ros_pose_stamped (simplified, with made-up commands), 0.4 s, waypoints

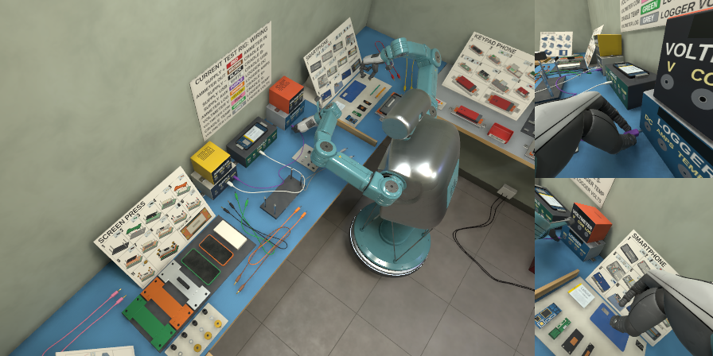R 469 -309 221, 0 4 -100, 100 -7 0, 11, tips 15 28 124, 15 65 125, 6 44 75. L 681 18 41, 62 -17 -77, -25 -97 1, 1, tips 16 -34 124, 16 -56 126, 7 -44 63. Base. Camera 186 1122 1474, 27 -46 -85, -86 -50 -1
right_pose: {position: {x: 0.4695, y: -0.3093, z: 0.2207}, orientation: {x: -0.731, y: -0.682, z: -0.013, w: 0.014}}
right_gripper: {position: 0.0109}
right_thumb: {thumb_x: 0.0152, thumb_y: 0.0284, thumb_z: 0.1241}
right_index: {index_x: 0.0153, index_y: 0.0649, index_z: 0.1253}
right_middle: {middle_x: 0.0062, middle_y: 0.0438, middle_z: 0.0746}
left_pose: {position: {x: 0.6812, y: 0.0181, z: 0.0410}, orientation: {x: 0.933, y: -0.118, z: 0.337, w: 0.047}}
left_gripper: {position: 0.0007}
left_thumb: {thumb_x: 0.0156, thumb_y: -0.0342, thumb_z: 0.1245}
left_index: {index_x: 0.0162, index_y: -0.0555, index_z: 0.1259}
left_middle: {middle_x: 0.0065, middle_y: -0.0442, middle_z: 0.0633}
base: {forward: 0.0000, left: 0.0000, turn_left: 0.000}

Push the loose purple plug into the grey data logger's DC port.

right_pose: {position: {x: 0.4693, y: -0.3091, z: 0.2206}, orientation: {x: -0.731, y: -0.682, z: -0.013, w: 0.014}}
right_gripper: {position: 0.0114}
right_thumb: {thumb_x: 0.0148, thumb_y: 0.0277, thumb_z: 0.1242}
right_index: {index_x: 0.0144, index_y: 0.0651, index_z: 0.1256}
right_middle: {middle_x: 0.0062, middle_y: 0.0437, middle_z: 0.0746}
left_pose: {position: {x: 0.6804, y: 0.0139, z: 0.0424}, orientation: {x: 0.938, y: -0.080, z: 0.336, w: 0.029}}
left_gripper: {position: 0.0000}
left_thumb: {thumb_x: 0.0162, thumb_y: -0.0425, thumb_z: 0.1222}
left_index: {index_x: 0.0181, index_y: -0.0466, index_z: 0.1227}
left_middle: {middle_x: 0.0065, middle_y: -0.0442, middle_z: 0.0631}
base: {forward: 0.0001, left: 0.0000, turn_left: 0.000}
